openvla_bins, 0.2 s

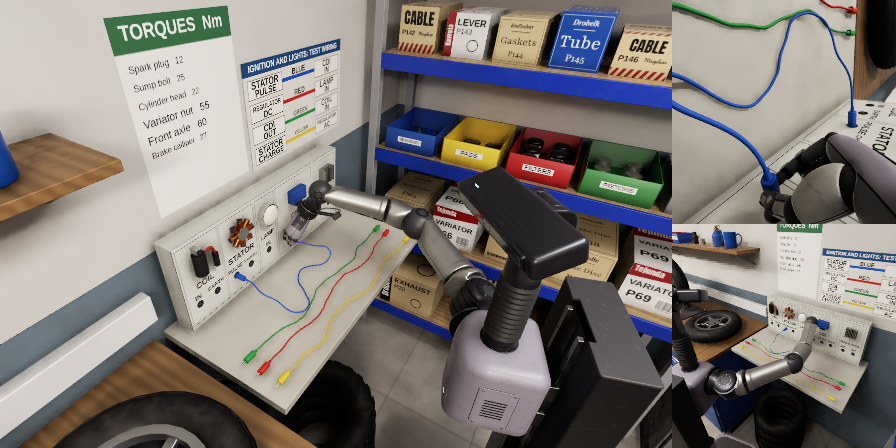R -140 48 1241, -33 36 87, -47 73 -49, 2, tips 14 30 104, 13 51 104, 6 38 53, -8 37 46. Base. Camera 810, 1 -83 -56

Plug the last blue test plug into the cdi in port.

130 128 127 130 128 130 0 128 128 128 128 128 128 128 128 128 128 128 128 128 128 128
